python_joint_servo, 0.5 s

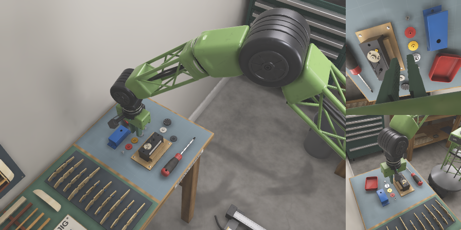R joints 1 48 84 0 48 -78, 973 -18 938, 0 0 -100, 97 -22 0, 15. Torso joints 641. Base. Camera 599 541 1886, 24 -57 -79, -93 -37 -1
arm.servo_j([0.020, 0.830, 1.474, 0.001, 0.838, -1.364])
arm.gripper.move(0.015)
torso.move(0.641)
base.move(0.000, 0.000, 0.000)

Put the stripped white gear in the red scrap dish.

arm.servo_j([-0.008, 0.767, 1.618, 0.001, 0.759, -1.337])
